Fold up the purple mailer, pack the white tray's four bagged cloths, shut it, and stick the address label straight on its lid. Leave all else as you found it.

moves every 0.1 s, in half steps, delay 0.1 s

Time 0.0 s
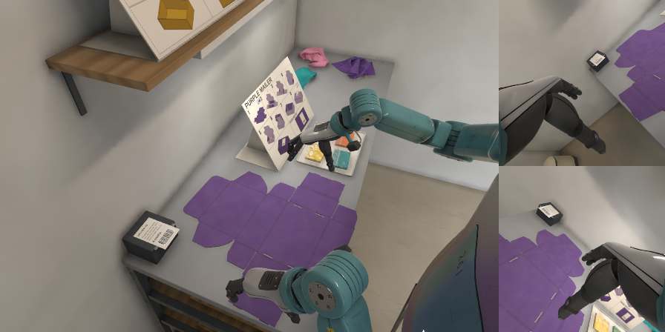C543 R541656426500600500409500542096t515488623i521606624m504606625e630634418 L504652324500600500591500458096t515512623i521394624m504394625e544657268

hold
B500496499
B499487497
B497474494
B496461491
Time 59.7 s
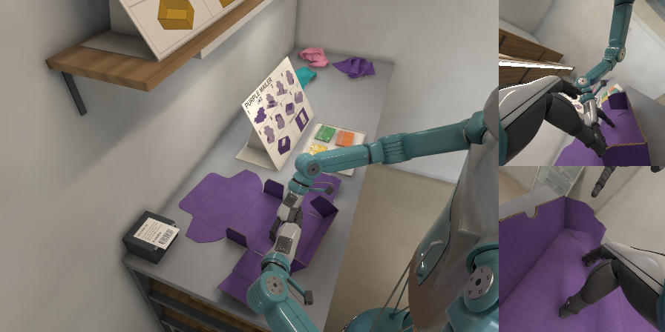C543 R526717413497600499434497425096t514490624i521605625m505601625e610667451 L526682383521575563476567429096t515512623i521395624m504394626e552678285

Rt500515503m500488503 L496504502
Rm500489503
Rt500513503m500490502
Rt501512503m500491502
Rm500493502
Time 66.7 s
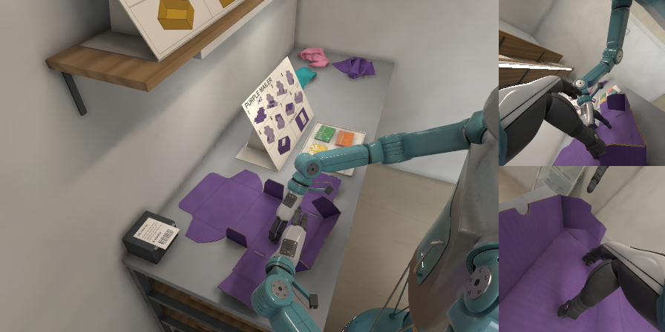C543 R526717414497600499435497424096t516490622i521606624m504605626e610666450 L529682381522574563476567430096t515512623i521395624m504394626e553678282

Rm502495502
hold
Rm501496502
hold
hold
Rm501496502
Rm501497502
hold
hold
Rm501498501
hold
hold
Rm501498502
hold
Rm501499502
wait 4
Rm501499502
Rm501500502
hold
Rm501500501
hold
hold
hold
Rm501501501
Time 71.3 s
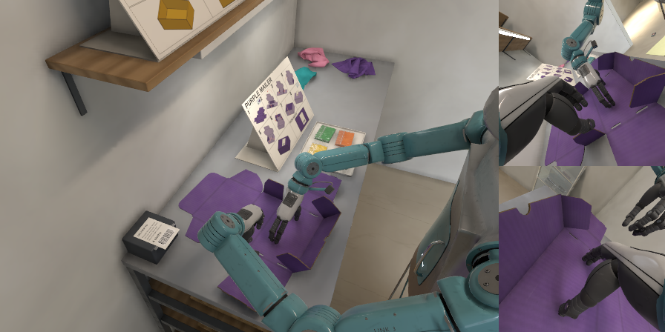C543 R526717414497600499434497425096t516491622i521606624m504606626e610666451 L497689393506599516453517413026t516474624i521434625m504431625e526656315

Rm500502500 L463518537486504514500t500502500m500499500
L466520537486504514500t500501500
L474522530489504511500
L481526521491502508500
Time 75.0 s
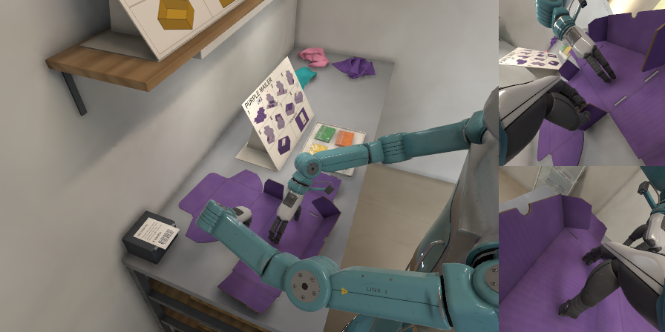C543 R526717414497600499435498424096t516491622i521606624m504606625e610666451 L489706401494600504449501414000t516459621i520445623m504443623e528650333

Lt501494498i500506498m500501500
Lt502484493i499512495m500505498
Lt502480491i499514494m500506497
Lt502480491i499515494m500506498
Li500515493m500506498
Lt503480491i500516493m501507498
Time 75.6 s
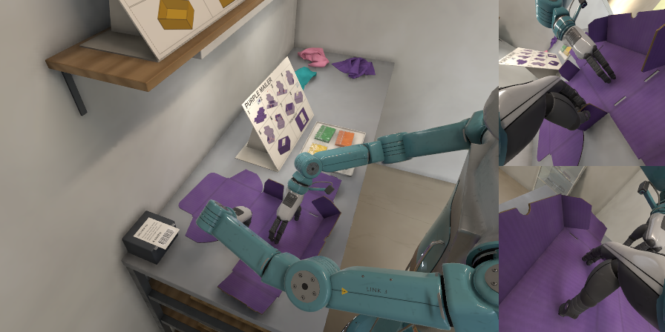C543 R526717414497600499435498424096t516491622i521606624m504606625e610666451 L490706402494600504449501414000t516458621i520446624m504444623e528650333

Lt503479490i499517492
Lt502478490
hold
hold
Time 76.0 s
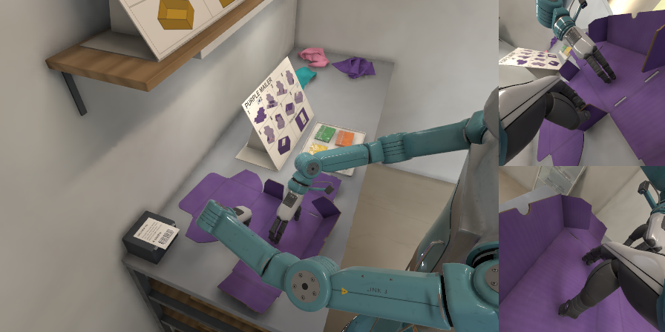C543 R526717414497600499434498424096t516491622i521606624m504606625e610666451 L490706401494600504449501414000t515458622i518446623m505445624e528650333

hold
L500500500
L507498498
L513496493502500501500
L520496488
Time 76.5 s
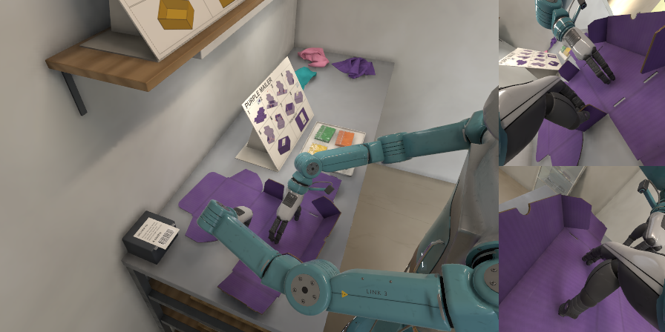C543 R526717414497600499435498424096t516491622i521606624m504606625e610666451 L491705401494600504449501414000t514458622i517446624m505445624e528653329

L525496484
L530500481500500500500
Rm499503501 L532504482502500501500t505477489i503519491m500508497e504522450
L532508482500500500500e505520455
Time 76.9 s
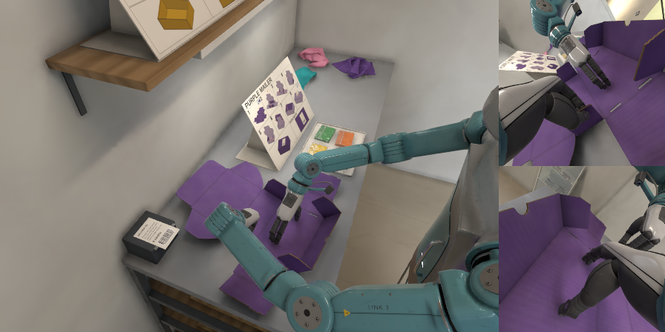C543 R526717414498600499435498424096t516491622i521606624m506607625e610666451 L495704398492600505449500414000t513458622i517446624m505445624e528657322

Rm497503501 L533514480498500499500
L530520481498500499500
L528526481500500500500
Rm497502501 L526532483
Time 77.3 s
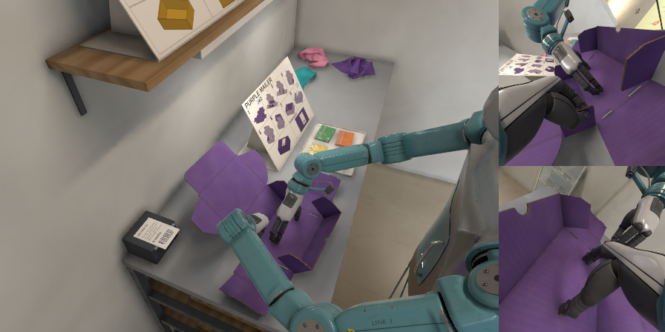C543 R526717414497600499435498424096t516491622i521606624m505607625e609666451 L502706394490599507450501414000t513458622i519446624m505446624e530662312

L522536485498502499500t507477489m500506497
L517538488497502498500
Rm497502501 L508542493493500492500
L498542499491500485500
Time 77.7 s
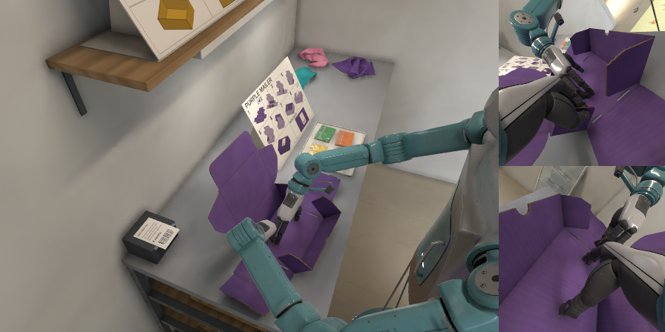C543 R526717414497600499435498424096t516491622i521606624m505607625e609666450 L506710392489599507449501414000t515458622i519446624m505446623e532665309

L492544501488500483500
L489544501488500483500
L486542502490500484500t501478490m500505499
Rm498501500 L486536502490500487500t500477489i500517492m500506498
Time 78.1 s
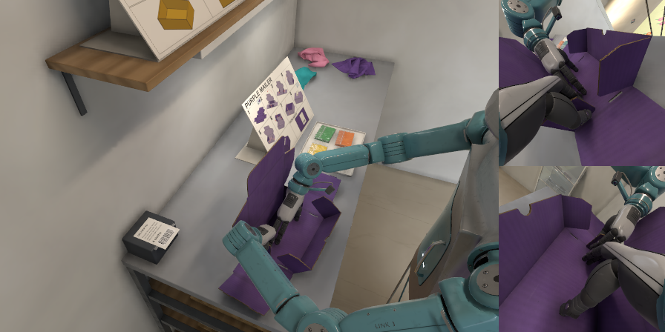C543 R526717414497600499435498424096t515492622i521606624m503607625e609666450 L507716392502600500449501414000t519458622i519446624m505447623e532664317

L488536499491500493500
Rm499500500
Li493515493
hold
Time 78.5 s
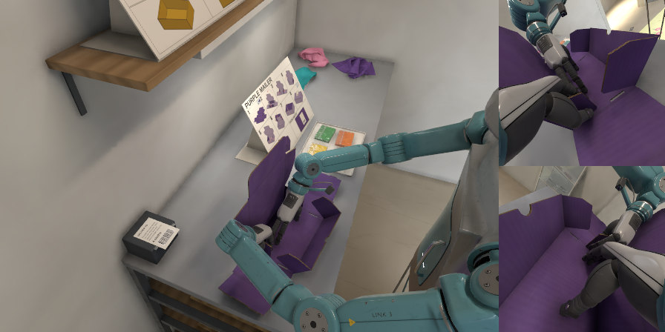C543 R526718413498600500435498424096t515492622i521606624m503607625e609666450 L506717392506600498449501414000t523459622i528448624m505448623e531662320

Rm500500502
hold
Rm500499502
hold
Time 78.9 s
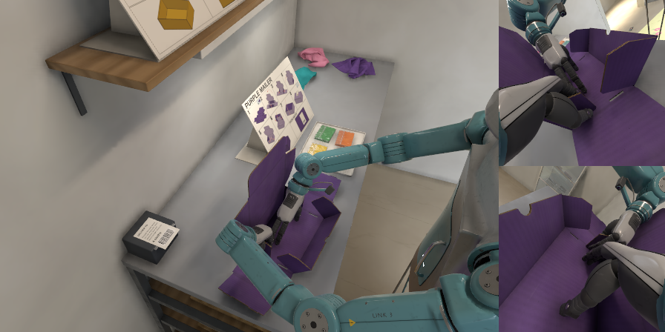C543 R526717414498600500435498424096t515492622i521606624m503607625e609666450 L506717392506600497449501414000t522458622i524446624m505447623e531662320

hold
hold
Rm500499502
hold
Rm501498502
Rm501498501
hold
hold
hold
hold
hold
Rm500497502
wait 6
Rm501496502
hold
hold
Rm501496501
hold
Rm500496501
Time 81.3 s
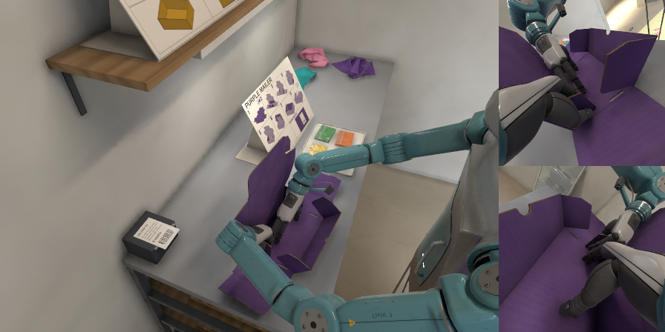C543 R526717414497600499435498424096t515491622i521606624m504607625e609666450 L506717392506600497449501414000t522458622i524446624m505447623e531662320

hold
hold
hold
hold
Rm501495502
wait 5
Rm500495503
hold
hold
Rm501494502
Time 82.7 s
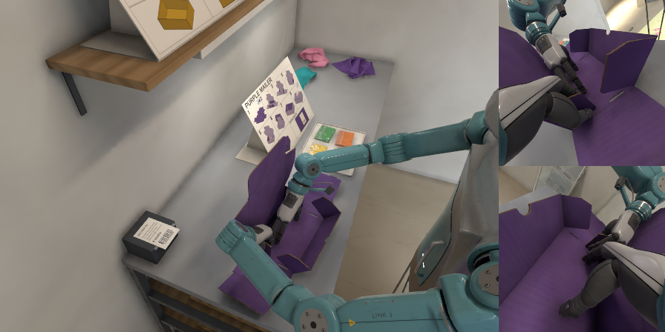C543 R526717414497600499435498424096t515491622i521606624m504607625e609666450 L506717392506600497449501414000t522458622i524446624m505447623e531662320

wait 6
R509522505
R509506505
R506488505
R502468507501502496500t498498501m501493501
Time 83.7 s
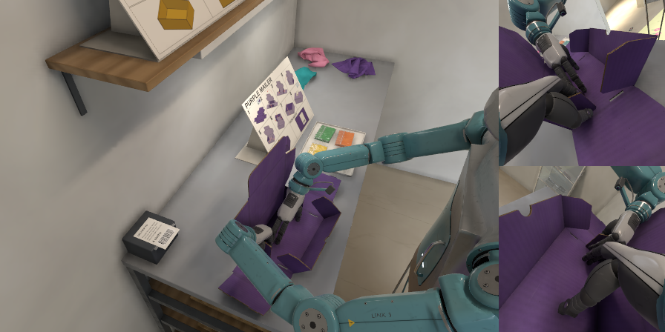C543 R527717414498600499435498424096t518493623i521606624m504607626e610667451 L506717392506600497449501414000t522458622i524446624m505447623e531663320

R505430517497508500500t497497500m500500499
R512402530495516503500t497497500m499504498
R521396545492524504500t498497499m499505498
R529408554488530503500e549476557
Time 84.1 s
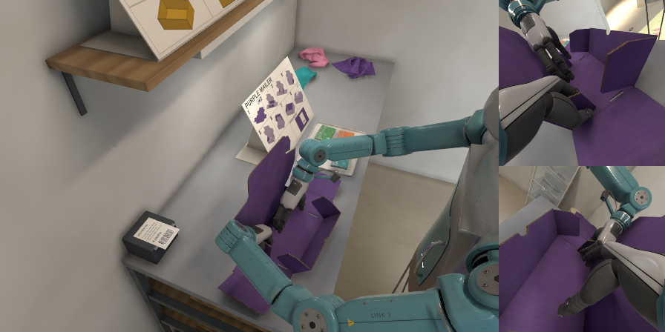C543 R529703417498600498430497429096t516490623i521606624m505603626e613663457 L506717392506600497449501414000t522458622i524446624m505447623e531662320

R541438561486540499500m500502500
R549468567485548496500
R554486568484550495500
R552490566482550496500
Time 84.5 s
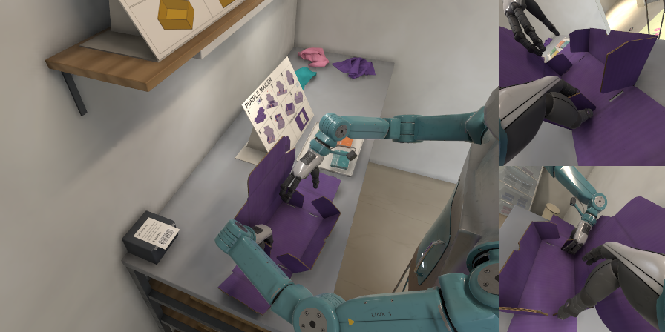C543 R538688429495599490413491452096t515488623i521606624m504607625e626661468 L506717392506600497449501414000t522458622i524446624m505447623e531662320

R552494566484550495500
R554494568484548495500
R555494566484548495500
R553496565482550494500
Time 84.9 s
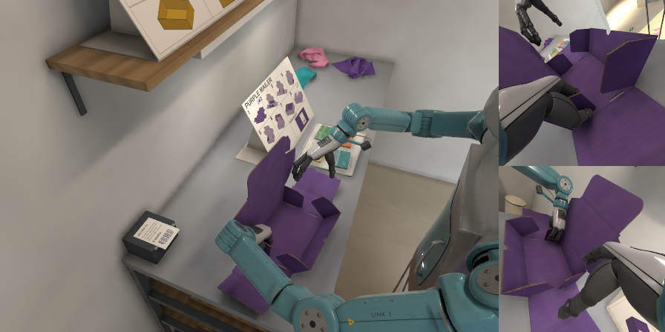C543 R551685443492598480401489489096t515488623i521606624m504607625e646660474 L506717392506600498449501414000t522458622i524446624m505447623e531662320

R549502557479548491500
R547510550476546491500
R546518542473544492500
R546524536472542491500
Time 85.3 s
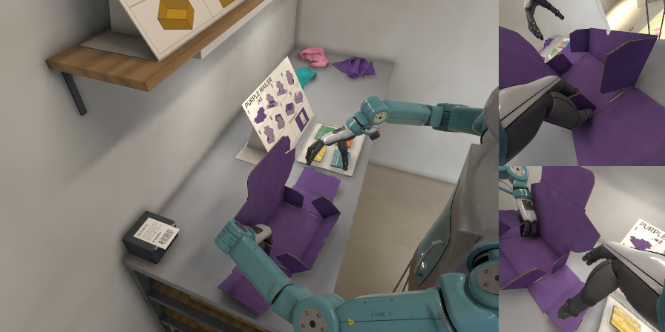C543 R564685456486593467405496530096t515488623i521606624m504607625e666655476 L506717392506600498449501414000t522458622i524446624m505447623e531662320

R544528532469542491500
R542532531467542490500
R542536528467540490500
R540544527468538492500
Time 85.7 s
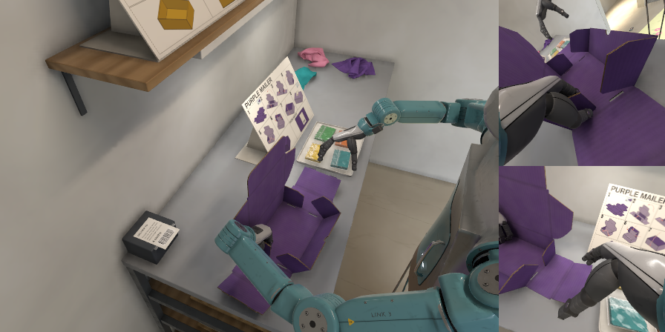C543 R572690461480586453417510554096t515488623i521606624m504607625e675652475 L506717392506600498449501414000t522458622i524446624m505447623e531662320

R532562520471530495500
R520576513476520499500
R508570506484510500500
R500554503492504501500
